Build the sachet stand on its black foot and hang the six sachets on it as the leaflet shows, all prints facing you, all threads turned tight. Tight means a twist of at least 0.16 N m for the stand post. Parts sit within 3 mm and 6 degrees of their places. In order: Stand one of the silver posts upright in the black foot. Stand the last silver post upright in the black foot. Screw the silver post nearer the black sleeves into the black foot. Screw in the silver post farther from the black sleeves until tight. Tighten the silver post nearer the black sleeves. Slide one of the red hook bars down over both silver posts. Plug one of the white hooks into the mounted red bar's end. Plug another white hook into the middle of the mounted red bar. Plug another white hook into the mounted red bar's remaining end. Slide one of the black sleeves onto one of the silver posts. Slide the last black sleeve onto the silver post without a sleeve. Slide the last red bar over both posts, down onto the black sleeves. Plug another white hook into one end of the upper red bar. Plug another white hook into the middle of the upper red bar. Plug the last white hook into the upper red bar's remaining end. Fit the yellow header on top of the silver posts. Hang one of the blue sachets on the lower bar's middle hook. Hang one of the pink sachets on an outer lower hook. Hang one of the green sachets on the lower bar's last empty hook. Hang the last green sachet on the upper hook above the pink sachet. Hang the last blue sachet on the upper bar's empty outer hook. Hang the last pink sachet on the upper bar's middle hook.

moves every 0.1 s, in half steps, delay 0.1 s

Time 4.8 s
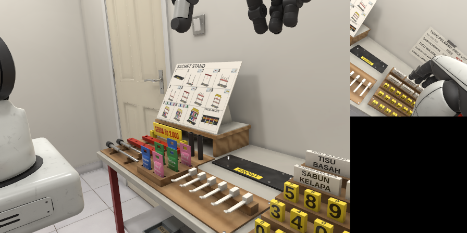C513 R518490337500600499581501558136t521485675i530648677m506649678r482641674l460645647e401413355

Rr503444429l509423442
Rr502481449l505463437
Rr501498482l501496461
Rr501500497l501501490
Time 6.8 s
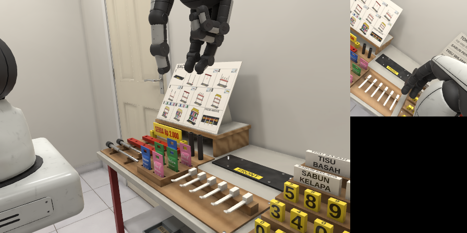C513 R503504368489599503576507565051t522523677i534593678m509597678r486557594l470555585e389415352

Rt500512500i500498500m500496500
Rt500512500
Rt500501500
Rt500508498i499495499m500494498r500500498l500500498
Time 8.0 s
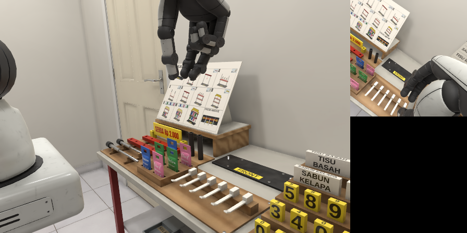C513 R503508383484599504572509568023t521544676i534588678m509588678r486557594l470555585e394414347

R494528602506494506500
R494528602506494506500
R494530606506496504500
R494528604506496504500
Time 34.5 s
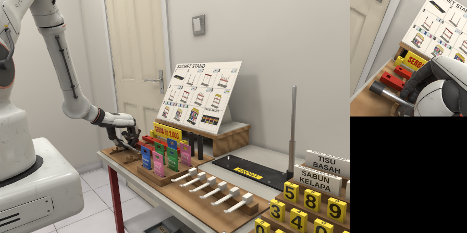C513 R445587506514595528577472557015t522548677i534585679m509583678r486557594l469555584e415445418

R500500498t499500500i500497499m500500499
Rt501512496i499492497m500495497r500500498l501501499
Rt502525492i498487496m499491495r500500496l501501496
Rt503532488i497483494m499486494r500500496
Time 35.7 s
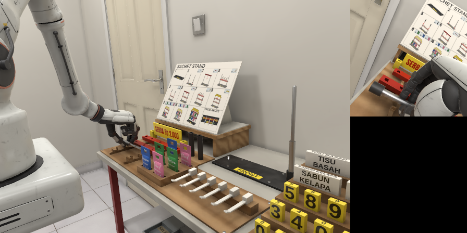C513 R445583506514595528577472557010t521550676i533581677m508581677r486558583l470558575e415442416

R506414488r499502498
R509408482500500498500
R513412477498496494500
R521426477498492490500r500502499l500500499
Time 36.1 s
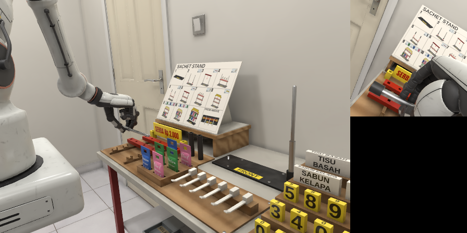C513 R447565503515595528577471557010t522550676i534581677m508581677r486560580l469559573e416431405

R529440477499488486500
R537460475499484480500
R541474474499480474500
R545484476501478472500
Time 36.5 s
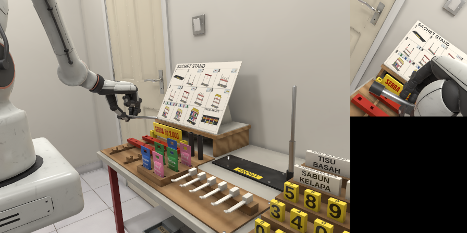C513 R454554498524593529566463565010t522550676i534581677m508581677r486561580l469559572e418424394

R545486476501478472500
R545488476501478472500
R543488476501478472500
R543490476499476474500
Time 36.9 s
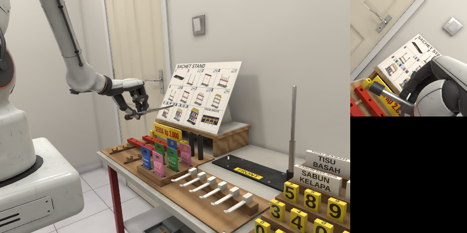C513 R464551494538586534545451575010t522550676i534581677m508581677r486561580l469559572e422423392

R543490476499476474500
R545490474501476472500
R543492476501478472500
R543492476501478474500
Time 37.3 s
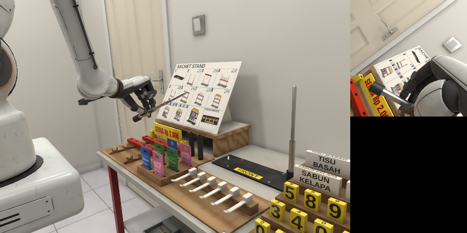C513 R474549489548577542519444581010t522550676i534581677m508581677r486561580l469559572e428423391

R543492476501478474500
R545490474499476472500
R545490474499476474500
R545490474501476474500
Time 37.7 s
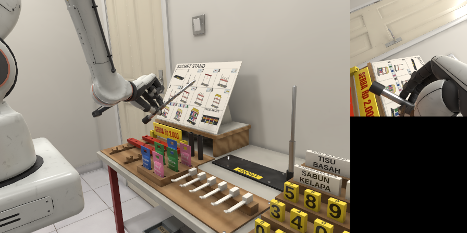C513 R484546485555567551493444582010t522550676i534581677m508581677r486561580l469559572e437424390

R545492474501476474500
R547492476501478474500
R547490476501478472500
R547490474499478472500
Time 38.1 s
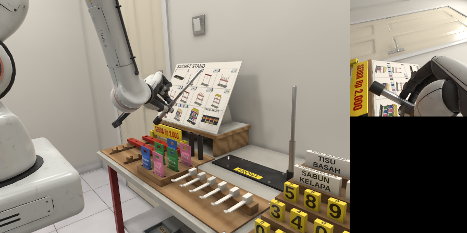C513 R493544481557555561467447578010t522550676i534581677m508581677r486561580l469559572e447426388

R547490474499478474500
R549488474501476474500
R549490474501476474500
R549490476499478472500
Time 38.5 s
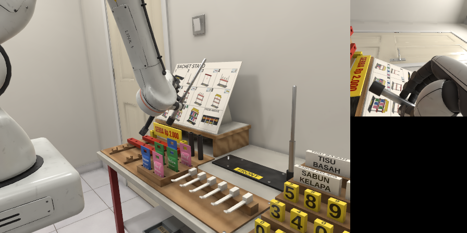C513 R503542476556543571443457570010t522550676i534581677m508581677r486561580l469559572e458429383

R547490476499478472500
R549490476501476472500
R549490474501476472500
R549490476499478474500
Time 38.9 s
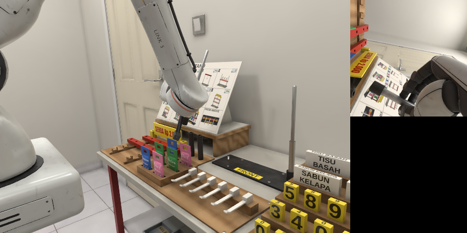C513 R514540471550531581424471558010t522550676i534581677m508581677r486561580l469559572e467432378

R549490476499478474500
R551492476499478474500
R551498476499480474500
R551510480499484478500
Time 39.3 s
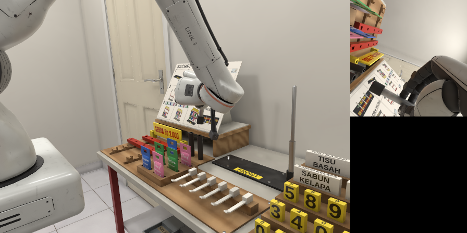C513 R524538467540522589411488544010t522550676i534581677m508581677r486561580l469559572e474437374

R553526482499488482500
R556544488500492488500
R554558490498496492500
R546568494
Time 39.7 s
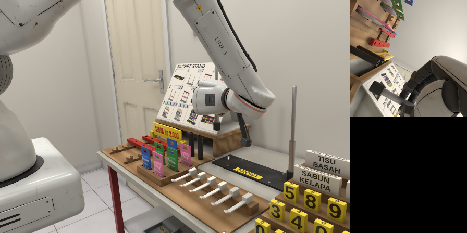C513 R536545464534518592406499535010t522550676i534581677m508581677r486561580l469559572e484446373

R536572497
R526562497500502500500
R518546497
R510532498
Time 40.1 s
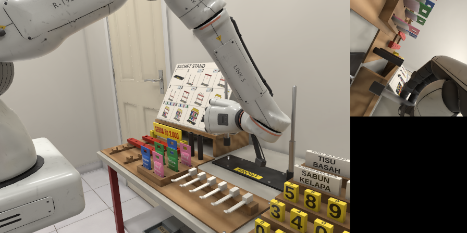C513 R543560463533517593406500534010t522550676i534581677m508581677r486561580l469559572e493460374

R502520498
hold
R498500500
hold
